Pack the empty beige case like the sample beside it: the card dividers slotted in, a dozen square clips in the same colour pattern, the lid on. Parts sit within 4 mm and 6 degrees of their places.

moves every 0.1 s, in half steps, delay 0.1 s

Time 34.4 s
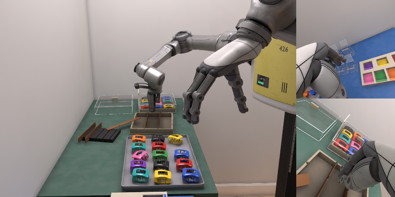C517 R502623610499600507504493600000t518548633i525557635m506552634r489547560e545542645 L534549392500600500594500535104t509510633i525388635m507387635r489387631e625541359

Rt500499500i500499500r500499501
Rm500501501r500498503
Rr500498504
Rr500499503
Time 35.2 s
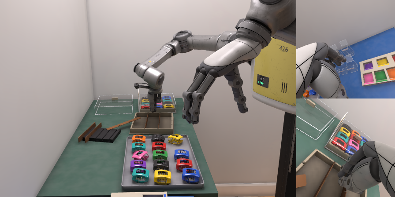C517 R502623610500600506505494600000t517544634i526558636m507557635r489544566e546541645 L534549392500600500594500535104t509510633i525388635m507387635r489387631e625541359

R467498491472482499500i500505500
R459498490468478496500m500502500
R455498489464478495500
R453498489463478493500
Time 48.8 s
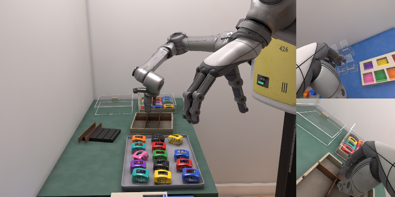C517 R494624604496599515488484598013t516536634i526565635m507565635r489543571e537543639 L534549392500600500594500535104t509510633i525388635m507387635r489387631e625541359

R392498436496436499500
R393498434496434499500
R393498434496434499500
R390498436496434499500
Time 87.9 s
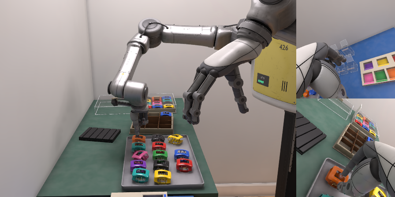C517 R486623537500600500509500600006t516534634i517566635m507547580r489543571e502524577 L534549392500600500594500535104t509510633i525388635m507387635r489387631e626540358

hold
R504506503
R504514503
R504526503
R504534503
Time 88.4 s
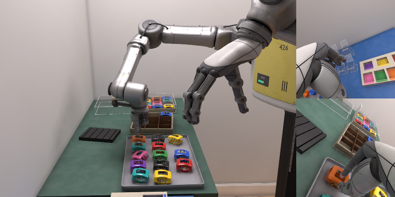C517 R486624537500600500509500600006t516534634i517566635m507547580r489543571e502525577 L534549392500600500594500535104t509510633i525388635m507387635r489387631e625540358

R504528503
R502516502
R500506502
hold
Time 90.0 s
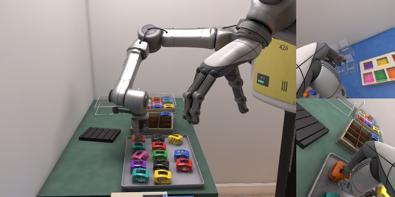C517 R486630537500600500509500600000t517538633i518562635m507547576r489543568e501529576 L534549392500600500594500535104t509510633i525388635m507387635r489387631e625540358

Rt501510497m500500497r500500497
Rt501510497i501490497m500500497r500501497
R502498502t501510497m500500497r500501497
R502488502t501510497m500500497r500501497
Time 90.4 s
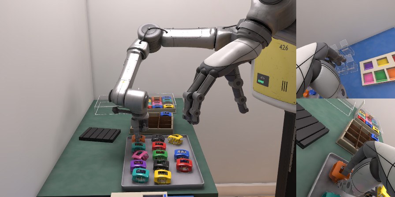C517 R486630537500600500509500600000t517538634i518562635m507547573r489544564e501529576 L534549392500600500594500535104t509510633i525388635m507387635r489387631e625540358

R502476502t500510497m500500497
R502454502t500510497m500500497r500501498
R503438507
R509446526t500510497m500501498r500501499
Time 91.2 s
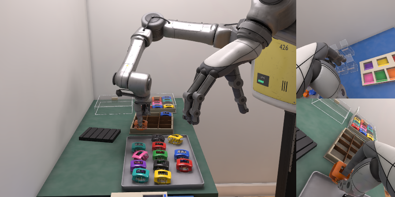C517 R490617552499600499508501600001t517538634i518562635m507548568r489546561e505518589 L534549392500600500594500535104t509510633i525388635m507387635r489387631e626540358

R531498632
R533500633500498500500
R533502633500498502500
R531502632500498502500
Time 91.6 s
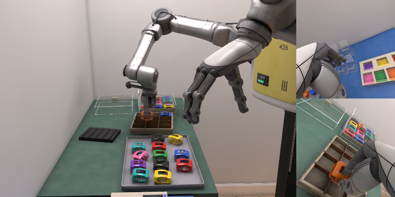C517 R496617581499600498507502600001t517538634i518562635m507548568r489546561e517514614 L534549392500600500594500535104t509510633i525388635m507387635r489387631e626540358

R531504631500498500500
R527506611500498500500
R521504588500498500500
R515502556e534492525
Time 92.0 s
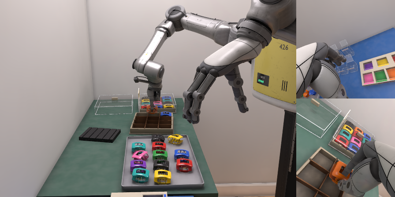C517 R502619607499600496505504600001t517538634i518562635m507548568r489546561e536511634 L535549392500600500594500535104t509510633i525388635m507387635r489387631e625540358

R509500526
R502498509
hold
hold
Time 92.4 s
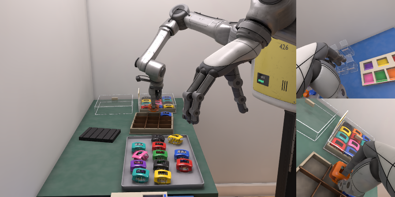C517 R504619613499600496505504600001t517538634i518562635m507548568r489546561e541510638 L534549392500600500594500535104t509510633i525388635m507387635r489387631e625540359

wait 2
R502498498
R501498496
hold
R502498498
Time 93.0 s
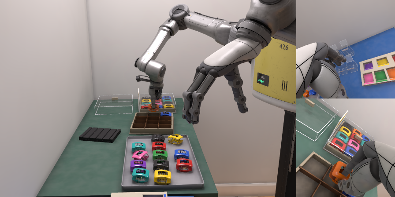C517 R504619612499600497505503600001t517538634i518562635m507548568r489546561e541510638 L534549392500600500594500535104t509510633i525388635m507387635r489387631e625540359

hold
hold
R502504500502502500500
R502512498504502501500
R502524498504502499500
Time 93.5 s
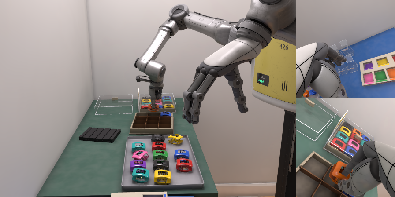C517 R504620612499600497505503600001t517538634i518562635m507548568r489546561e540510637 L534549392500600500594500535104t509510633i525388635m507387635r489387631e625540359

R502532500
R502534500502502500500
R502530500
R502522500
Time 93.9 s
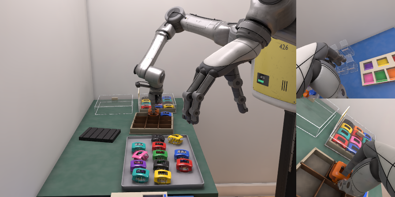C517 R504626612499600500507500600001t517538634i518562635m507548568r489546561e535514634 L534549392500600500594500535104t509510633i525388635m507387635r489387631e625540359

R504512503
R504504503
hold
hold
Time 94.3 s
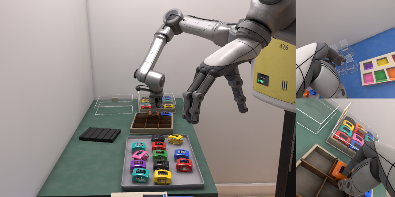C517 R504630613499600500507500600001t517538634i518562635m507548568r489546561e533515633 L534549392500600500594500535104t509510633i525388635m507387635r489387631e625540359

Rt501507498i501493498r500501500
Rt500502499i500498499r500501500
Rt500499500i500501500r500499500
Rr500499500
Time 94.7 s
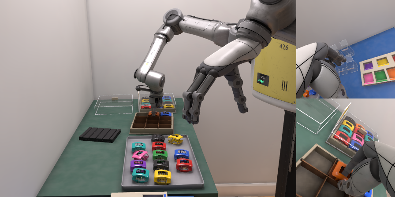C517 R504630613499600500507500600002t516537634i517562635m507548568r489547561e533515633 L534549392500600500594500535104t509510633i525388635m507387635r489387631e625540359

Rt500499500i500501500
hold
Rt500497500i500503500
hold
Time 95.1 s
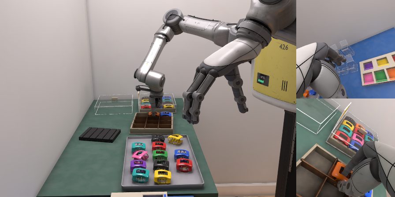C517 R504630613499600500507500600004t516536634i517564635m507548568r489546561e533515633 L534549392500600500594500535104t509510633i525388635m507387635r489387631e625540359

Rm500500501r500500501
Ri499502500m500500502r500499505
Rt500499500i499502500m500499508r500499506
R502496500m500499505r500499506
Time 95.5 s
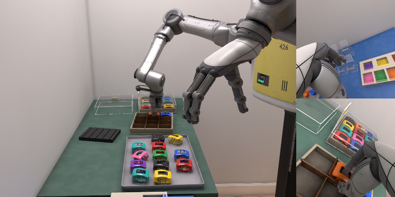C517 R504630613499600500507500600008t516534634i517567635m507548569r489545563e533515633 L534549392500600500594500535104t509510633i525388635m507387635r489387631e625540359

R502490502m500498505r500499506
R503480507t500499501m499498504
R502468511t500500501i500498500m499500506r500499503
R504460513t500501500r500500501
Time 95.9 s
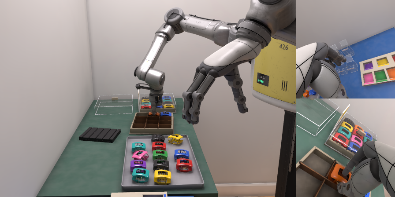C517 R504627614499600500507500600008t516533634i517568635m507545576r489544570e535514634 L534549392500600500594500535104t509510633i525388635m507387635r489387631e625540359

R504460509t501507498i501493498m500502501r500500499
R503472484t500502500i500499500m500501501r500500501
R503486456r500500501
R502494419i499503501e442502452
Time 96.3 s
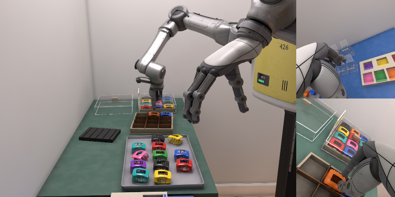C517 R504620612499600499507501600003t516536634i517565635m507547579r489543571e540511637 L535549392500600500594500535104t509510633i525388635m507387635r489387631e625540359

R504498389t500499500e422506430
R507498371e413514412
R508498367
R508498367
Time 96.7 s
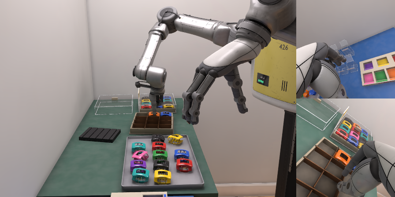C517 R505620588499600500507500600006t516535634i517567635m507547580r489543572e525513624 L534549392500600500594500535104t509510633i525388635m507387635r489387631e625540359

R508500367
R506500367498502498500
R506500365e446522379
R506500367
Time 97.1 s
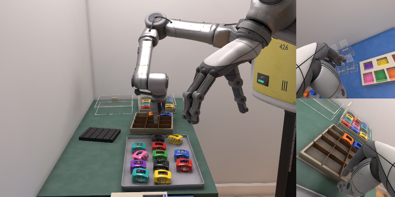C517 R506620558500600501508499600006t516535634i517567635m507547580r489543572e510518601 L534549392500600500594500535104t509510633i525388635m507387635r489387631e625540359

R506498367
R506498367
R506500367
R505500369
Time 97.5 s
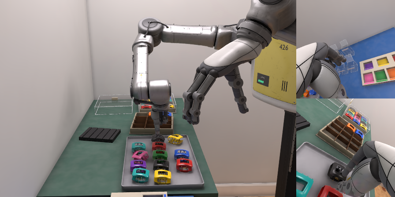C517 R507620528500600501508499600006t516535634i517567635m507547580r489543572e502523574 L534549392500600500594500535104t509510633i525388635m507387635r489387631e625540358

R505502369
R503504370
R504508374498502502500e519524381
R503508391e522522398
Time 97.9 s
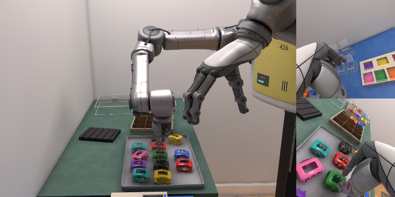C517 R508621499500600501508499600006t516535634i517567635m507547580r489543572e502529548 L534549392500600500594500535104t509510633i525388635m507387635r489387631e625540358

R502506415
R502504449
R498504479
R497502495
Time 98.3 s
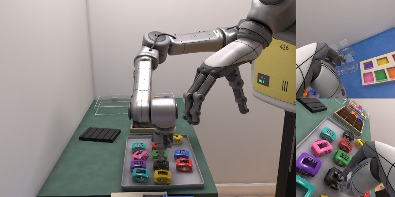C517 R509622482500600501509499600006t516535634i517567635m507547580r489543572e506533530 L534549392500600500594500535104t509510633i525388635m507387635r489387631e625540359

hold
hold
R502498502500500500500
hold
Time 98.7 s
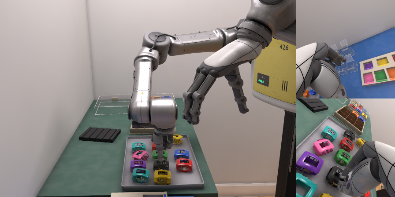C517 R509623482500600500509500600006t516535634i517567635m507547580r489543572e507534529 L534549392500600500594500535104t509510633i525388635m507387635r489387631e625540359

R501506504
R501514506
R501526506
R501532504
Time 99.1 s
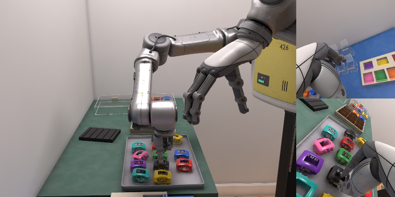C517 R509625482500600500509500600006t516535634i517567635m507547580r489543572e507535529 L534549392500600500594500535104t509510633i525388635m507387635r489387631e625540358

R502526502
R502516502
R502506502
hold
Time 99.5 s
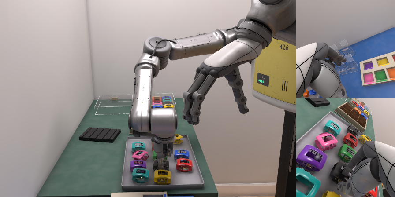C517 R509630482500600500509500600006t516535634i517567635m507547580r489543572e507539528 L534549392500600500594500535104t509510633i525388635m507387635r489387631e625540358

R502498502t500501500i500498500
Rt501504500i501495500
hold
Rt501504500i501495500
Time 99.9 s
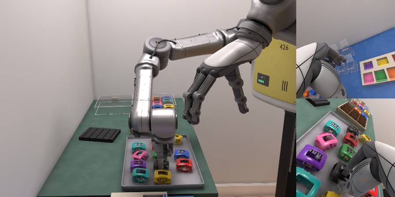C517 R509630482500600500509500600003t516537634i517564636m507547580r489543572e507539528 L534549392500600500594500535104t509510633i525388635m507387635r489387631e625540359

Rt500501500i500498500
Rt500505499i500494498m500500499r500500499
Rt501509497i502490496m500500496r500500497
Rt501511496i502489496
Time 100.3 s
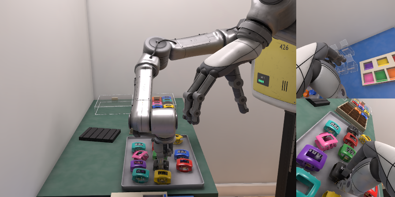C517 R509630482500600500509500600001t516537635i517562636m507547579r489543571e507539528 L534549392500600500594500535104t509510633i525388635m507387635r489387631e625540359

Rt501513496i502489496m500500497r500500497
Rt501512496m500500497r500500497
Rt501512497m500500497r500500497
Rt501511497m500500497r500500497
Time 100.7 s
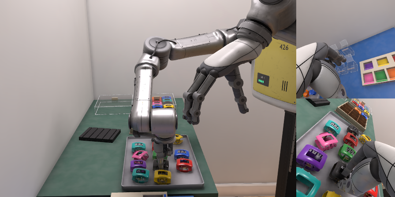C517 R509630482500600500509500600000t517538634i518561635m507548575r489544567e507539528 L534549392500600500594500535104t509510633i525388635m507387635r489387631e625540359

Rt501512497m500500497r500500497
Rt501512496m500500497r500501497
hold
R501498504t501511496m500500497r500501498
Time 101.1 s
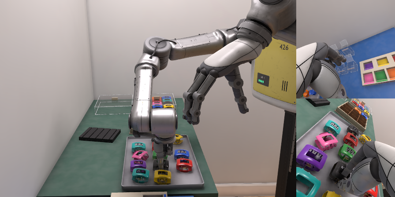C517 R509630482500600500509500600000t517538634i518561635m507548571r489544563e507539528 L534549392500600500594500535104t509510633i525388635m507387635r489387631e625540359

hold
R501500504t501511497m500501497r500501498
hold
hold
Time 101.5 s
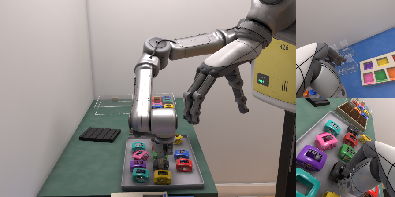C517 R509631483500600500509500600000t517538634i518561635m507548568r489545561e507539529 L534549392500600500594500535104t509510633i525388635m507387635r489387631e625540359

Rt501512496r499501499
R502492502
R502484502
R499466504
R501444504
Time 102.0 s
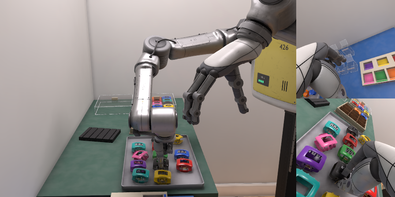C517 R509629483500600500509500600000t517538634i518561635m507549568r488546560e507538529 L534549392500600500594500535104t509510633i525388635m507387635r489387631e625540359

R499442516
R497456536
R491474566
R485490597
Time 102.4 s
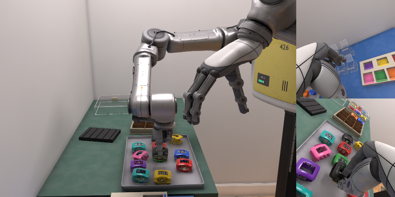C517 R508618486499600500509500600000t517538634i518561635m507549568r488546560e505530534 L535549392500600500594500535104t509510633i525388635m507387635r489387631e625540359

R480498620498498500500
R480498631
R482498635
R482500633
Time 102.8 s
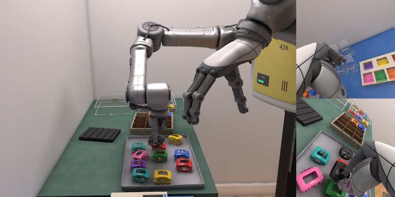C517 R504617510499600498508502600000t517538634i518561635m507549568r488546560e501525557 L534549392500600500594500535104t509510633i525388635m507387635r489387631e625540358

R480500633500500500500e511478608
R480500635e520476608
R480498635500498500500e528480607
R480498635e536478607
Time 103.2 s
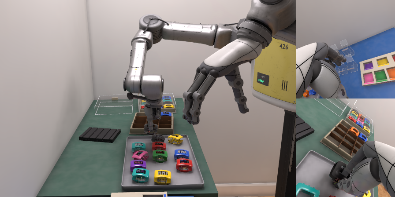C517 R500617539499600498507502600000t517538634i518561635m507549568r488546560e504520583 L534549392500600500594500535104t509510633i525388635m507387635r489387631e626540358

R480498633e543480604
R480498633500500502500
R480498633500498502500
R482500633
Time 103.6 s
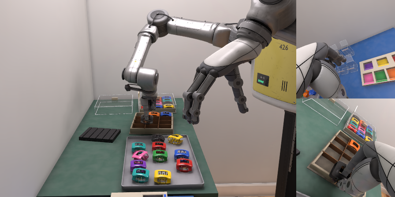C517 R495617569499600496506504600000t517538634i518561635m507549568r488546560e514515608 L534549392500600500594500535104t509510633i525388635m507387635r489387631e626540358

R480502631
R480504631e558492568
R483504617500498502500e553488553
R487504597
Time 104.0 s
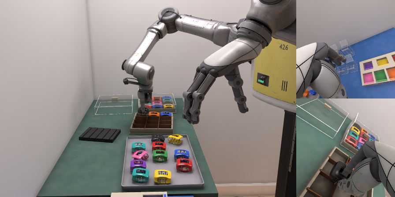C517 R490618598499600496506504600000t517538634i518561635m507549568r488546560e528513627 L534549392500600500594500535104t509510633i525388635m507387635r489387631e626540358

R490502569
R494500540
R497500516
hold
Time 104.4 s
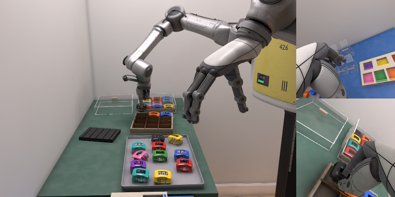C517 R488619614499600496505505600000t517538634i518561635m507549568r488546560e536512634 L534549392500600500594500535104t509510633i525388635m507387635r489387631e625540359

hold
hold
hold
hold
hold
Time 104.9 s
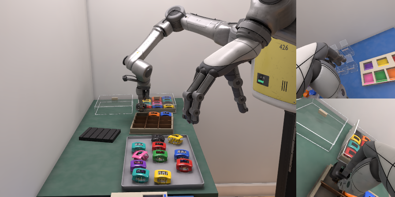C517 R488619614498600496505504600000t517538634i518561635m507549568r488546560e536512634 L534549392500600500594500535104t509510633i525388635m507387635r489387631e625540359

R503498496
hold
hold
hold
R502502498498502500500
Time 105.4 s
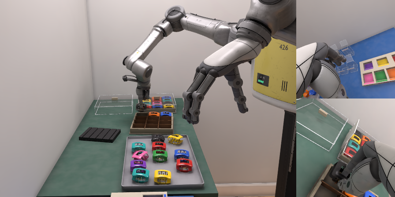C517 R488619614498600496505504600000t517538634i518561635m507549568r488546560e535512634 L534549392500600500594500535104t509510633i525388635m507387635r489387631e625540359

R502510498498506500500
R502522498
R502532498498502500500
R504534501
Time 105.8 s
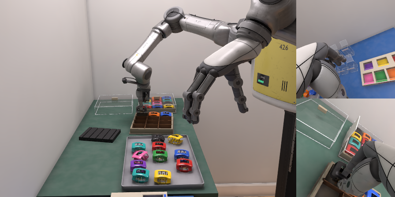C517 R488623613499600495507505600000t517538634i518561635m507549568r488546560e534513633 L534549392500600500594500535104t509510633i525388635m507387635r489387631e625540359

R502532500
R504522503
R502512502
hold
